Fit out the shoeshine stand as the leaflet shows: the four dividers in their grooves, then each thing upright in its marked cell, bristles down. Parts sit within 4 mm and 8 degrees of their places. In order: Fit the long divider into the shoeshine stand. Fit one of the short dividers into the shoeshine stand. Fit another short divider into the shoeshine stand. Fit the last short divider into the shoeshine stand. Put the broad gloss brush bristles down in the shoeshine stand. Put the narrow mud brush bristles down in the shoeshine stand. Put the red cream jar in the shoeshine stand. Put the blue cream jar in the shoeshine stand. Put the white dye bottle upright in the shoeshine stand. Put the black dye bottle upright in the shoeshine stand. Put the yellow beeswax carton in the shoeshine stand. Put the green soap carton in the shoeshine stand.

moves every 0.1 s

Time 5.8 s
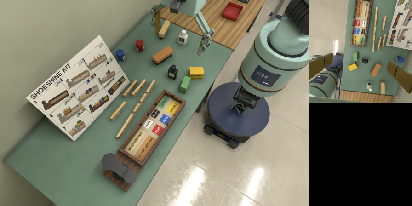C561 R522651396500600500417500555176e617505429

R500500500500500500460
R496500498500500500460
R489500495500500500460
R480510491500499500460
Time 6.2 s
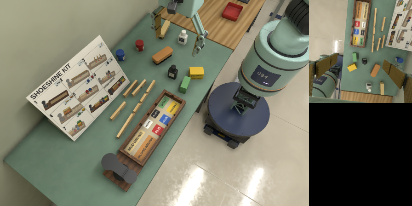C561 R519652395500600500417500555146e615505428

R472524487500499500460
R469535485500499500460
R469539485500499501460
R471540486499498501460
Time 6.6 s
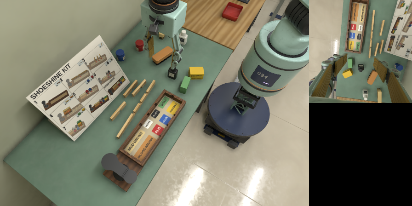C561 R506667389502600501416501554088e598513422

R470540486499498502460
R472542487499499502460
R473542486499499502469
R474543488499498502500
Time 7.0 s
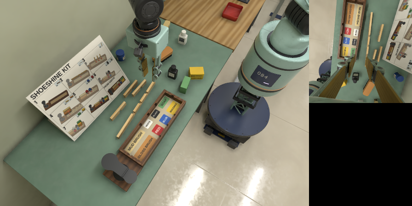C561 R493685383502600501414502552036e580525415

R475543488
R477544489499498503500
R478545489
R480547490499499502500
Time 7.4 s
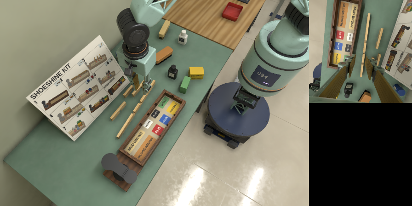C561 R484704378502600501413501549036e565538408

R482547491499499502500
R486546493499498502500
R489541494
R493534496
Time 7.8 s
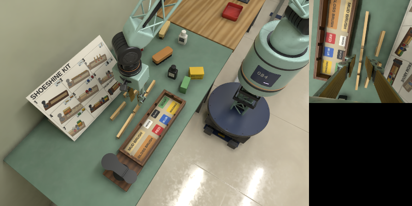C561 R478724375502600500412502548036e552551404

R497526498
R499515500
R500506500500499502500
R501500500
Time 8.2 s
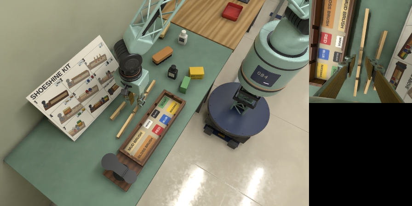C561 R477729375500600500412500547036e549556402

hold
hold
R500506500
R500516500
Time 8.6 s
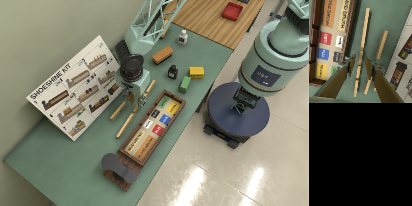C561 R477731375500600500412500547036e549556402

R500523500
R500525500
R500520500
R500514500
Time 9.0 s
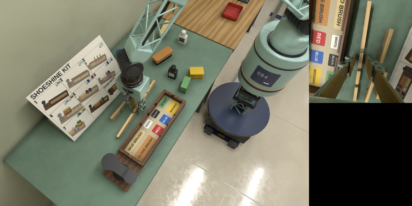C561 R477741375500600500412500547036e544562400

R501507500
hold
hold
hold
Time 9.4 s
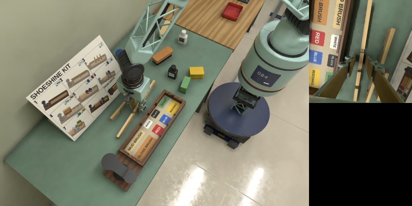C561 R478742375500600500412500547036e544563400

hold
R500500500500500500464
hold
hold
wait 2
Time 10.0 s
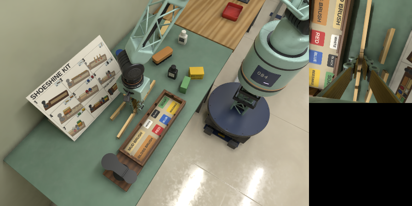C561 R478742375500600500412500547011e544563400

hold
hold
hold
R500498500
R500489500
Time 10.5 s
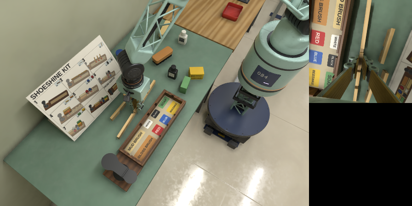C561 R478741375500600500412500547011e544563400

R501477499
R504467496500501500500
R509465490
R517471479500502499500
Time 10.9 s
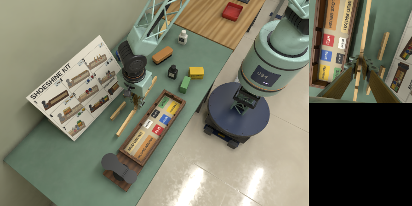C561 R480727372499600499412499548011e551554401

R524481469500504499500
R528491464500504499500
R528496464500504499500
R524503469500503499500
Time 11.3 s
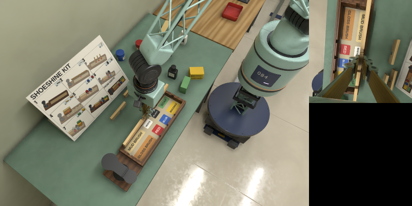C561 R492724357499600501416499554011e560549392

R520507475500502498500
R514511483499501498500
R508512490
R503508496
